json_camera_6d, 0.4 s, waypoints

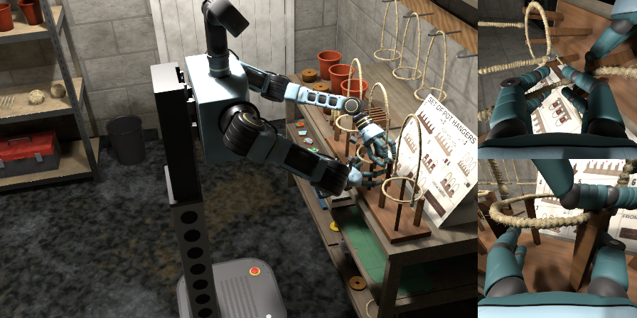R 481 35 1781, 85 -28 44, 52 47 -71, 98, tips 19 -61 132, 19 53 134, -19 62 131, -19 -61 132. L 509 3 1688, 46 86 -23, -25 38 89, 16, tips 19 14 130, 19 -18 131, -19 -18 131, -19 15 130. Base. Camera 1931, -7 -81 -59
{"right": {"position": [0.481, 0.035, 1.781], "rotation": [0.009, -0.835, -0.550, 0.520, 0.473, -0.711], "gripper": 0.098, "thumb": [0.019, -0.061, 0.132], "index": [0.019, 0.053, 0.134], "middle": [-0.019, 0.062, 0.131], "ring": [-0.019, -0.061, 0.132]}, "left": {"position": [0.509, 0.003, 1.688], "rotation": [-0.850, 0.355, -0.390, -0.252, 0.375, 0.892], "gripper": 0.016, "thumb": [0.019, 0.014, 0.130], "index": [0.019, -0.018, 0.131], "middle": [-0.019, -0.018, 0.131], "ring": [-0.019, 0.015, 0.130]}, "base": [0.000, 0.000, 0.000]}

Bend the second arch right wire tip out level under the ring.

{"right": {"position": [0.485, 0.031, 1.773], "rotation": [0.009, -0.834, -0.552, 0.489, 0.485, -0.725], "gripper": 0.112, "thumb": [0.018, -0.074, 0.128], "index": [0.019, 0.084, 0.122], "middle": [-0.019, 0.066, 0.131], "ring": [-0.019, -0.075, 0.128]}, "left": {"position": [0.507, 0.008, 1.694], "rotation": [-0.850, 0.353, -0.392, -0.255, 0.376, 0.891], "gripper": 0.025, "thumb": [0.019, 0.024, 0.132], "index": [0.019, -0.018, 0.131], "middle": [-0.019, -0.018, 0.131], "ring": [-0.019, 0.024, 0.132]}, "base": [0.000, 0.000, 0.000]}
